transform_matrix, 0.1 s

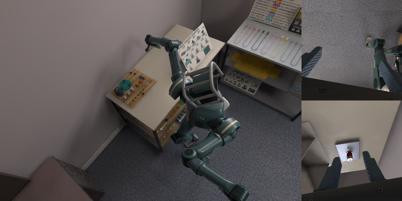R -163 -788 238, -46 -18 -87, 35 -94 1, 42. L 309 474 381, 1 0 -100, 0 -100 0, 110. Base. Camera 538 386 1548, -19 -48 -85, -79 59 -15
right matrix: 0.820 0.348 -0.455 -0.163 0.299 -0.938 -0.177 -0.788 -0.488 0.009 -0.873 0.238; gripper: 0.042
left matrix: 1.000 0.001 0.006 0.309 0.001 -1.000 0.001 0.474 0.006 -0.001 -1.000 0.381; gripper: 0.110
base: 0.000 0.000 0.000

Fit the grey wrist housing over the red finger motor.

right matrix: 0.817 0.348 -0.460 -0.158 0.299 -0.937 -0.178 -0.788 -0.493 0.008 -0.870 0.240
left matrix: 1.000 0.000 0.000 0.314 0.000 -1.000 0.000 0.475 0.000 0.000 -1.000 0.379
base: 0.039 0.004 0.014
